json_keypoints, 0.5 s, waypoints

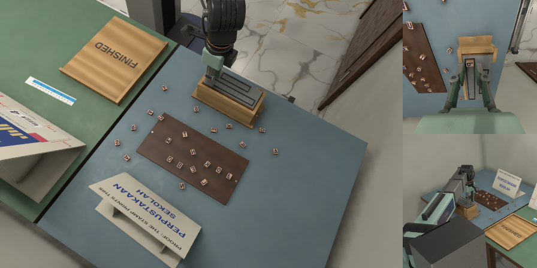R 453 -565 112, 0 0 -100, 1 100 0, 22. Camera 603 -979 743, -13 36 -92, 86 50 7
{"arm": {"points": [453.1, -564.4, 232.2, 452.7, -585.6, 112.2, 453.3, -543.6, 112.2]}}

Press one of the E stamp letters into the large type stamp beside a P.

{"arm": {"points": [496.9, -619.9, 232.2, 487.8, -641.3, 112.3, 505.8, -598.9, 112.2]}}
